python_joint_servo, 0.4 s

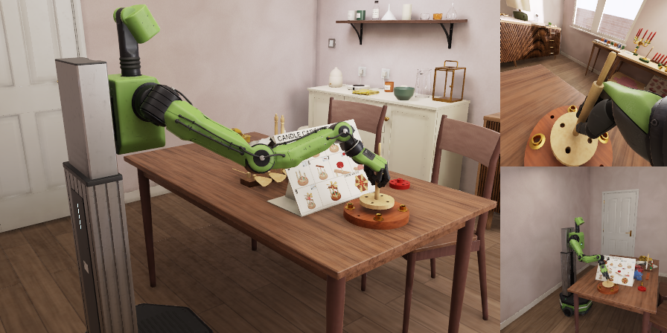R joints 48 29 57 -70 58, 688 -497 127, 31 10 -94, 38 -93 3, 8, tips 15 35 124, 24 58 126, 6 57 125, -10 43 56. Torso joints 625. Base. Camera -544 -1519 672, 54 78 -30, 82 -58 -2
arm.servo_j([0.841, 0.514, 0.995, -1.228, 1.014])
arm.gripper.move(0.008)
arm.move_thumb(0.015, 0.035, 0.124)
arm.move_index(0.024, 0.058, 0.126)
arm.move_middle(0.006, 0.057, 0.125)
arm.move_ring(-0.010, 0.043, 0.056)
torso.move(0.625)
base.move(0.000, 0.000, 0.000)

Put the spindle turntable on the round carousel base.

arm.servo_j([0.833, 0.512, 0.975, -1.200, 1.019])
arm.gripper.move(0.000)
arm.move_thumb(0.017, 0.044, 0.122)
arm.move_index(0.023, 0.051, 0.124)
arm.move_middle(0.006, 0.054, 0.123)
